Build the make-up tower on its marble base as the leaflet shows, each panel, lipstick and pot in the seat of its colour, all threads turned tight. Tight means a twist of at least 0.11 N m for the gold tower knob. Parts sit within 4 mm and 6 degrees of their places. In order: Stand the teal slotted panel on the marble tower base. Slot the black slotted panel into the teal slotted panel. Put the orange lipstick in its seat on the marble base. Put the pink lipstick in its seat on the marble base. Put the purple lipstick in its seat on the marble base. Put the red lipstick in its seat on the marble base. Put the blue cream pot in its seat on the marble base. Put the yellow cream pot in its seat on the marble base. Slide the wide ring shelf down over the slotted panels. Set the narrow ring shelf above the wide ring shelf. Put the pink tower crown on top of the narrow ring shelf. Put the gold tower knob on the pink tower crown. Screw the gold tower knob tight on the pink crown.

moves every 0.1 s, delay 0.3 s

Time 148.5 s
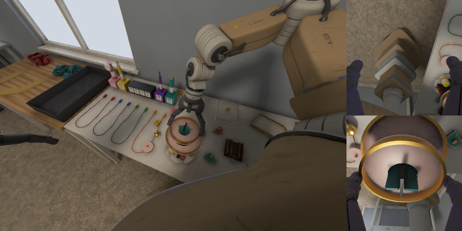C552 R512602314488595472593501465122t500427647i500566647e572515333 L414570265500600500520500598126t500575646i500426647e386487219 E471552

Rt500509503i500486503
Rt500499500i500500501
Rt500498499i500502500
Rt500496498i500504500
Rt500490494i500513496
Rt500490494i500513495
Rt500497498i500509496
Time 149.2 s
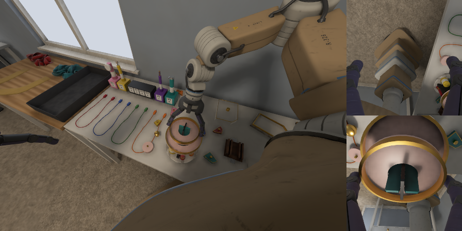C552 R512602314488595472593501465126t500425646i500569647e571515334 L414570265500600500520500598126t500575646i500426647e386487219 E471552

Ri500503498
hold
hold
hold
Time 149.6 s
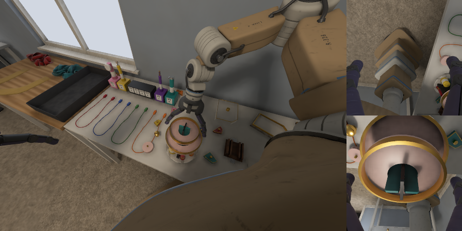C552 R512602314488595472593501465126t500417641i500581643e571515334 L414570265500600500520500598126t500575646i500426647e386487219 E471552

hold
R501495500
R502488502
R503478505
R503471507
R503470507
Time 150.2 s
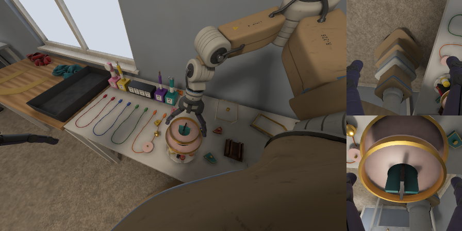C552 R512602314488595472593501465126t500419642i500581642e572515334 L414570265500600500520500598126t500575646i500426647e386487219 E471552

R503474506
R502482503e500488495
hold
R500497499
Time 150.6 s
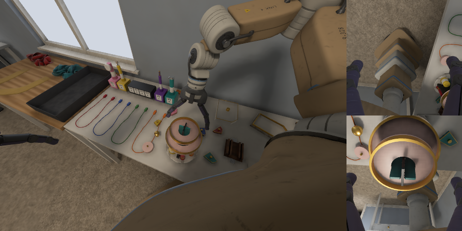C552 R513592317488595472593502464126t500419642i500581642e575510331 L414570265500600500520500598126t500575646i500426647e386487219 E471552

R500499499
hold
R494499498t500513504i500489504
R484499497500501500500
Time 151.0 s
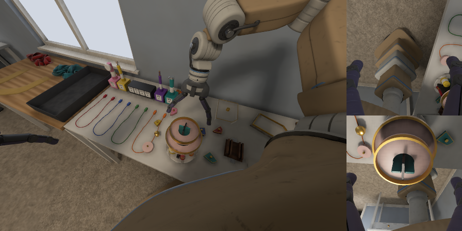C552 R513587318488595472593501464126t500419642i500581642e575507330 L414570265500600500520500598126t500575646i500426647e386487219 E471552

R470499496500502500500
R456499494500503500500t500503501i500488502
R448499493500504500500i500486500
R445500492500504500500t500502500i500488500
